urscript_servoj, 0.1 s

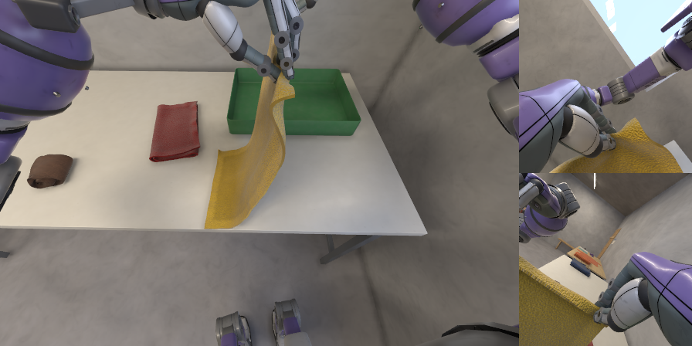R joints 105 50 -53 81 129 -66 -49, 572 -138 369, 15 54 -83, 22 80 56, 0, tips 16 38 124, 22 52 126, 9 52 126, -13 47 121. L joints 98 28 -48 111 113 -60 -25, 383 -89 371, -11 -56 -82, 16 81 -57, 0, tips 15 -39 124, 22 -52 126, 4 -51 126, -13 -48 122. Torso joints 417. Base. Head -12 56. Camera 161 -14 486, 55 -12 -83, -21 -98 0
servoj([1.8393, 0.8744, -0.9274, 1.4076, 2.2573, -1.1436, -0.8524]) # right
rq_move(255) # right
set_thumb([0.016, 0.038, 0.124]) # right
set_index([0.022, 0.052, 0.126]) # right
set_middle([0.009, 0.052, 0.126]) # right
set_ring([-0.013, 0.047, 0.121]) # right
servoj([1.7080, 0.4811, -0.8294, 1.9297, 1.9746, -1.0531, -0.4366]) # left
rq_move(255) # left
set_thumb([0.015, -0.039, 0.124]) # left
set_index([0.022, -0.052, 0.126]) # left
set_middle([0.004, -0.051, 0.126]) # left
set_ring([-0.013, -0.048, 0.122]) # left
set_torso([0.417])
set_base([0.000, 0.000, 0.0000])
set_head([-0.2089, 0.9762])

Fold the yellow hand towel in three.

servoj([1.8379, 0.8679, -0.9176, 1.4074, 2.2620, -1.1357, -0.8484]) # right
set_thumb([0.021, 0.078, 0.101]) # right
set_index([0.018, 0.025, 0.112]) # right
set_middle([0.005, 0.040, 0.119]) # right
servoj([1.7123, 0.4824, -0.8195, 1.9212, 1.9864, -1.0637, -0.4401]) # left
set_thumb([0.021, -0.080, 0.100]) # left
set_index([0.018, -0.027, 0.112]) # left
set_middle([0.005, -0.037, 0.118]) # left
set_ring([-0.013, -0.047, 0.122]) # left
